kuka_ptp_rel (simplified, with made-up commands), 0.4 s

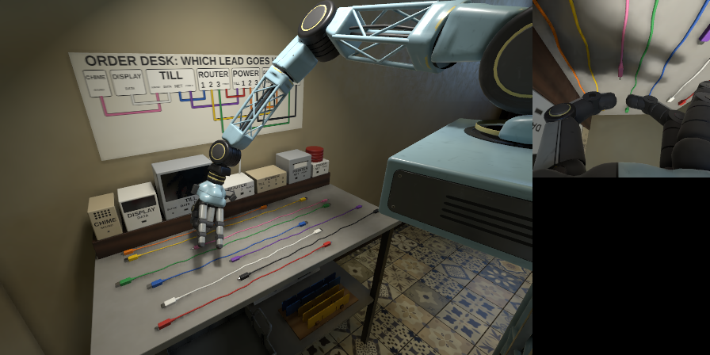R joints 18 76 38 92 -24 19 -152, 744 239 874, 4 49 -87, -98 18 6, 14, tips 0 -19 158, 30 123 158, 0 17 160, -30 123 158. Torso joints 734. Base. Camera 67 530 1366, 68 -62 -40, -68 -73 -2

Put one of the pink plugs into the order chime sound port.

PTP_REL {A1 -0.05, A2 1.08, A3 -0.24, A4 -0.64, A5 -0.39, A6 -0.29, A7 -0.25}
GRIP(13.8)
